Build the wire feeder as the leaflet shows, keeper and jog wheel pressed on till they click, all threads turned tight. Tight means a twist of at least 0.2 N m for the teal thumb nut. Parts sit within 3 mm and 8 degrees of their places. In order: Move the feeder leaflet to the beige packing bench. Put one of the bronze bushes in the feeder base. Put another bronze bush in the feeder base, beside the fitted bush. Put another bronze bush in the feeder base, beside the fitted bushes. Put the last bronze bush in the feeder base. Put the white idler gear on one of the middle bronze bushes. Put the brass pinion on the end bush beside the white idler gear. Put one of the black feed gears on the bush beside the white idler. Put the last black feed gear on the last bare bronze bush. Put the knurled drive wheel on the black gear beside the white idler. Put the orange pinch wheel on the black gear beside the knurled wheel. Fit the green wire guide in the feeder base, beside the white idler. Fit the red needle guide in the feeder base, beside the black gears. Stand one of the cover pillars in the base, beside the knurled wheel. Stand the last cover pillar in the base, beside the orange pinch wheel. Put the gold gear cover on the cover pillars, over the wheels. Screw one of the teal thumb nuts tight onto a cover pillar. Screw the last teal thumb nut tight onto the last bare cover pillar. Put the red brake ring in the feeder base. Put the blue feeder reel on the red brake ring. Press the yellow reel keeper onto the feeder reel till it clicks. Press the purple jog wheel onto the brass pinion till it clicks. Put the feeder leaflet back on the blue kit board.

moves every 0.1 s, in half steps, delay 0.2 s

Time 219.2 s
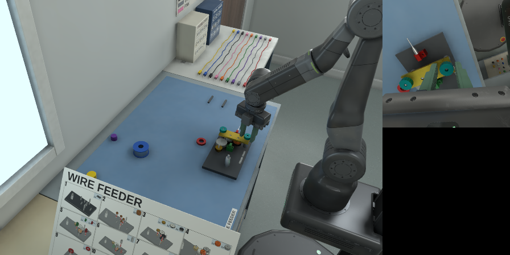C540 R563694469499600500581501442032e606561433

R500500500501386498500
R500500500503388499500
R501500498500388500500
R501498498500386500500
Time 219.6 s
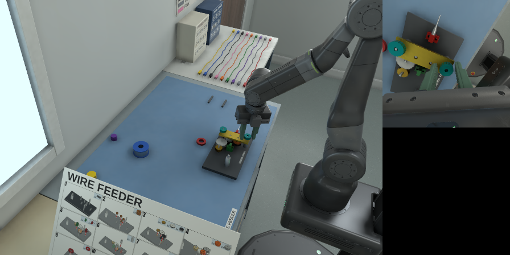C540 R563694469500600500597500523032e606561433

R500498500500386500500
R500500500500386500500
R500500500500386500500
R501500498502386501500
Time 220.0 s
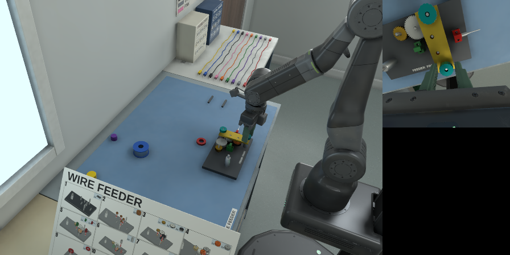C540 R563694469499600500548501588032e606561433

R503500499502386501500
R503500499503386499500
R500500500501388498500
R500498500500388500500
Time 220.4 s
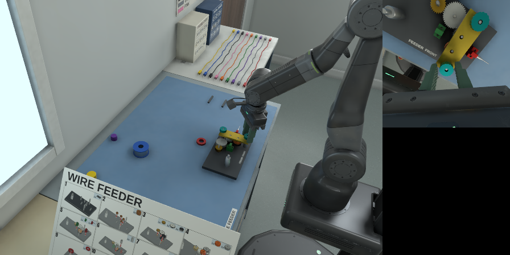C540 R564694469499600500465500594032e606561433

R500498500500386500500
R501500498502386501500
R500500500502386501500
R500500500500386500500
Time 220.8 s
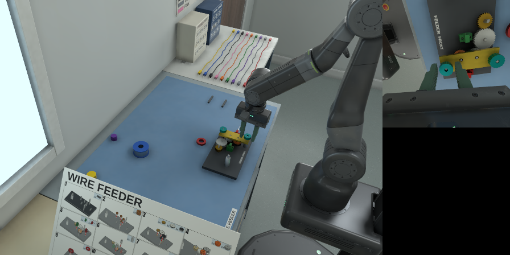C540 R563694469500600500407500536032e606561433

R500500500500390500488
R501500498500412500500
R503498499500436500500
R502498501502466501500
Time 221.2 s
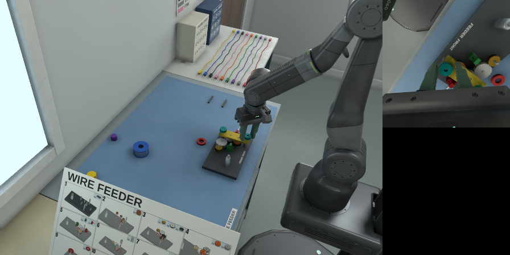C540 R563694469500600499410500456032e606561433

R500498500502488501500
hold
R500498500500500500495
hold
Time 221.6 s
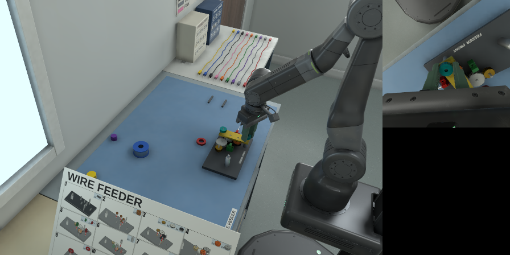C540 R564694469500600500422500437024e606561433

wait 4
R499498502
hold
hold
R499498502500524500500
R499498502500552500500
R499498502500580500500
R499498502500602500500
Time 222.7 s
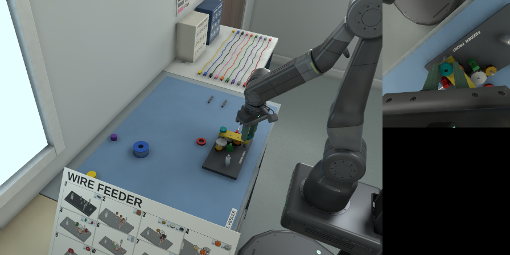C540 R564694469500600500412500453024e606561433

R499498502500612500500
R499498502500614500500
R499498502500616500500
R499498502499616502500
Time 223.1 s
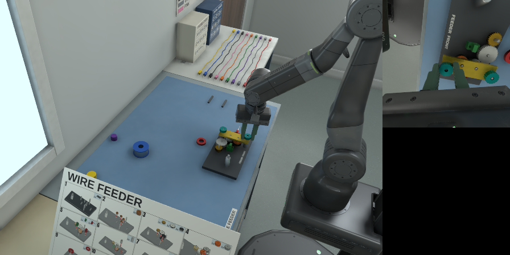C540 R564694469500600500402500519024e606561433

R500498500499614502500
R500498500500614500500
R500498500500616500500
R500498500499614502500
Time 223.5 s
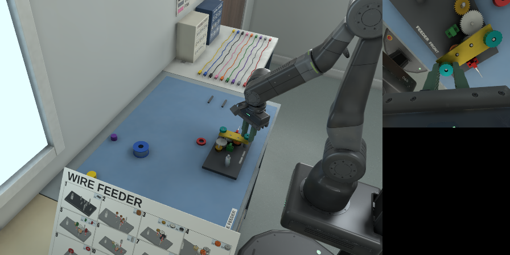C540 R563694469500600500459500591024e606561433

R500498500499614502500
R500498500499614502500
R500498500499614502500
R500498500499614502500
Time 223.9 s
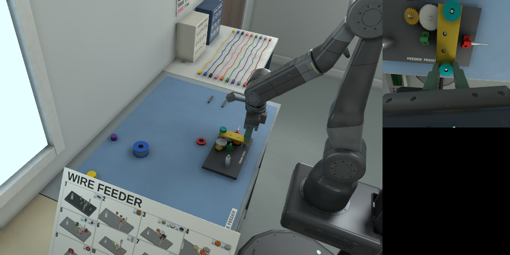C540 R563694469499600500532500595024e606561433

R500498500497614501500
R500498500497614501500
R500498500499614502500
R500498500500614500500
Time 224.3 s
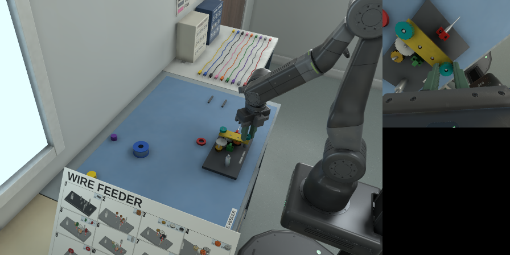C540 R564694469500600500592500538024e606561433

R500498500500614500500
R500498500499614502500
R500498500499612502500
R500498500500612500500
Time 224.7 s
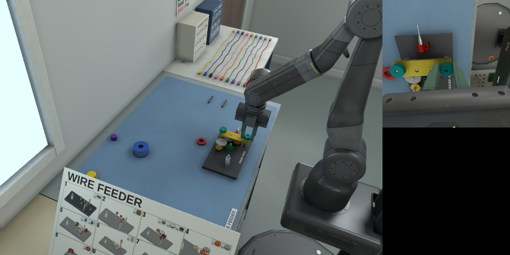C540 R564694469500600500590500455024e606561433

R500498500500614500500
R500498500500610500510
R500498500500590500507
R499498502500562500500
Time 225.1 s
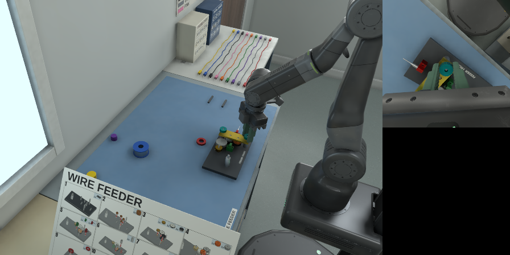C540 R564694469500600500526500404024e606561433

R499498502500512500500
R499498502500462500500
R501500498500422500500
R501500498500398500500
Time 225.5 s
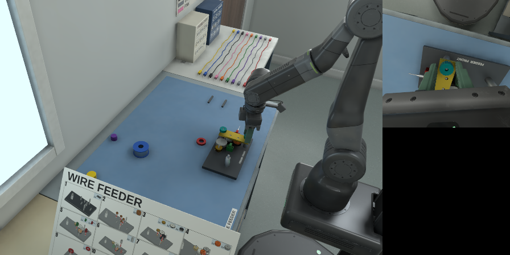C540 R563694469500600500498500400031e606561433

R501500498500388500500
R500500500500388500500
R501500498500388500500
R503500499500386500500
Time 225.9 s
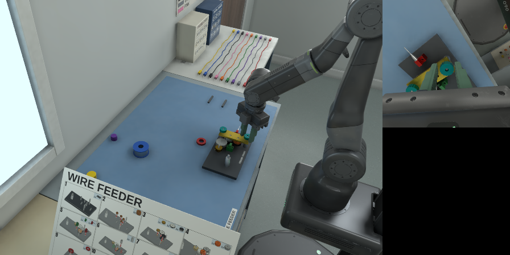C540 R563694469500600500567500426031e606561433

R502500501500386500500
R500498500502386501500
R500498500502386501500
R501500498500386500500
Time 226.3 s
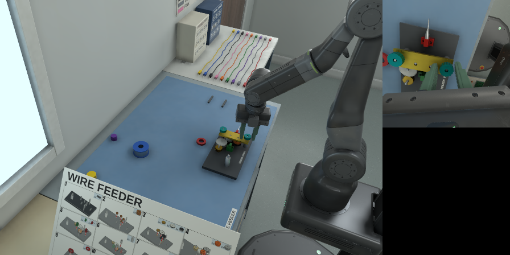C540 R563694469500600500600500501031e606561433

R500500500501388498500
R500500500501388498500
R501500498500386500500
R501500498500386500500
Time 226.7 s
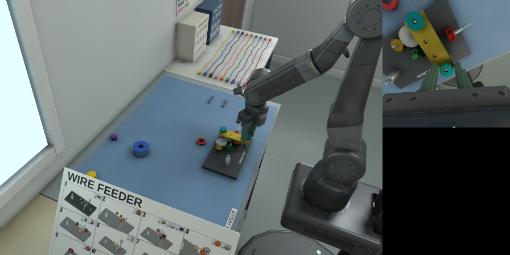C540 R563694469500600500566500575031e606561433

R502498501500386500500
R500498500500386500500
R500500500502386501500
R501500498502386501500
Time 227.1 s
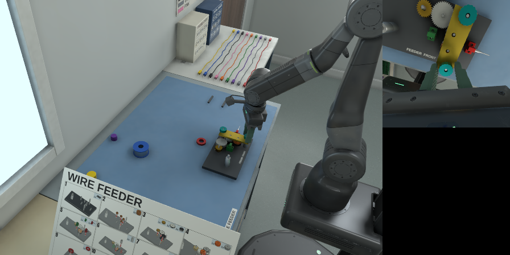C540 R563694469500600499486501599031e606561433

R503500499502388501500
R500500500501388498500
R500498500501386498500
R500498500500386500500
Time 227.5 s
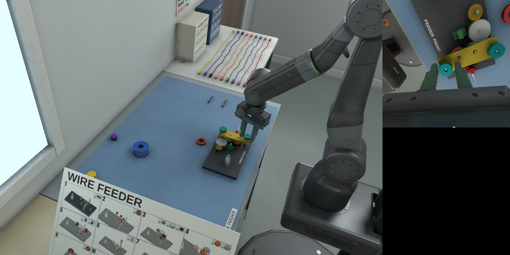C540 R563694469499600500417500555031e606561433

R503500499502386501500
R501500498502390501489
R501500498500410500500
R500500500500436500500
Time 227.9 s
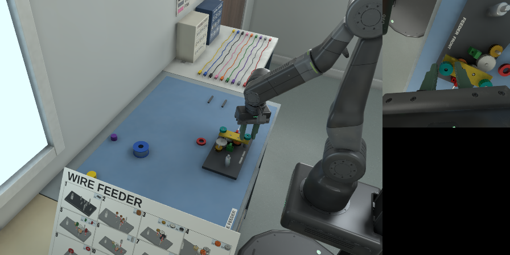C540 R564694469500600500404500474031e606561433

R500500500500466500500
hold
hold
hold
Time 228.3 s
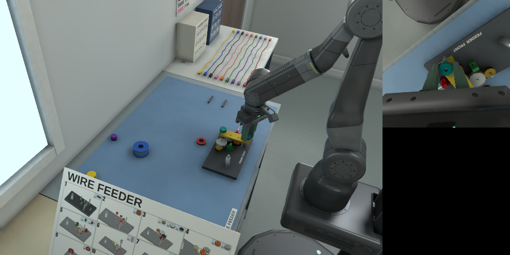C540 R563694469500600500422500438025e605561433

R500498500500500500495
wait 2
R500498500500524500500
R500498500500552500500
R500498500500580500500
R500498500499600502500
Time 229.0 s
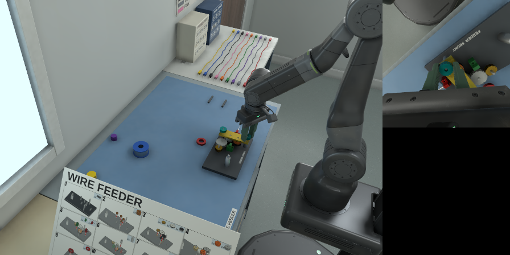C540 R563694469500600500414500448025e605561433

R500498500499610502500
R500498500500614500500
R498498499500614500500
R498498499499612502500
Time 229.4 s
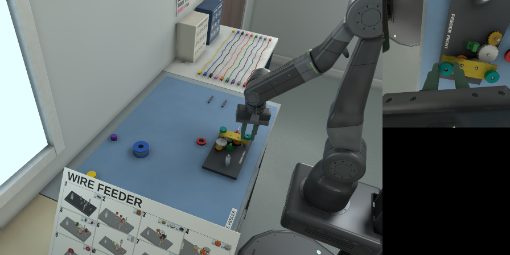C540 R564694469500600500402500520025e606561433

R498498499499612502500
R498498499499614502500
R498500499499614502500
R497500501499614502500
